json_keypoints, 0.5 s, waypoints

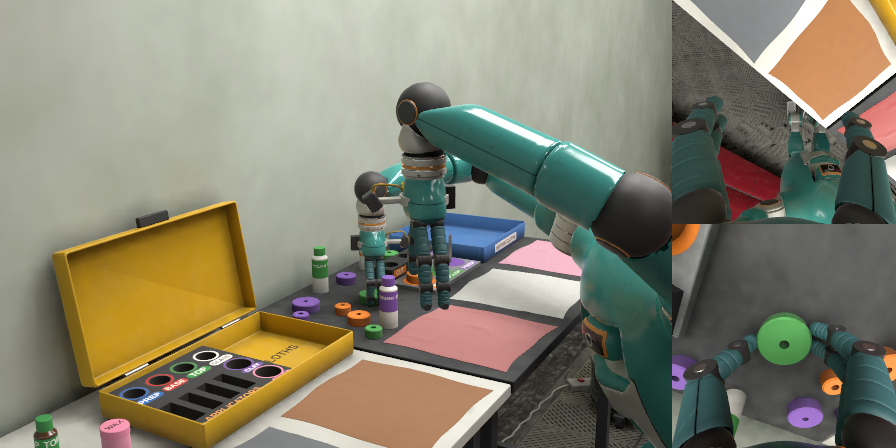R 494 -404 19, 0 0 -100, 0 100 0, 55, tips 0 -37 146, 12 35 147, -12 36 147. L 502 208 247, 0 0 -100, 0 -100 0, 126, tips 0 75 145, 12 -74 147, -12 -74 147. Base. Camera 708 1255 597, -8 -97 -24, -100 9 -3
{"right": {"points": [494.2, -403.7, 138.7, 494.4, -441.4, 18.7, 494.6, -366.2, 18.7], "thumb": [0.0, -36.8, 145.6], "index": [11.5, 35.3, 146.7], "middle": [-11.5, 35.8, 146.8]}, "left": {"points": [502.1, 207.9, 366.6, 502.1, 134.8, 246.6, 502.1, 280.9, 246.6], "thumb": [0.0, 75.1, 145.4], "index": [11.5, -74.1, 146.5], "middle": [-11.5, -74.1, 146.5]}, "base": [0.0, 0.0, 0.000]}

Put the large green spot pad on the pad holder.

{"right": {"points": [494.3, -403.9, 155.6, 494.4, -431.9, 35.7, 494.5, -376.0, 35.6], "thumb": [0.0, -29.3, 144.7], "index": [11.5, 28.5, 145.6], "middle": [-11.5, 28.5, 145.7]}, "left": {"points": [502.1, 207.9, 366.6, 502.1, 134.8, 246.6, 502.1, 280.9, 246.5]}, "base": [-0.5, -0.2, 0.000]}
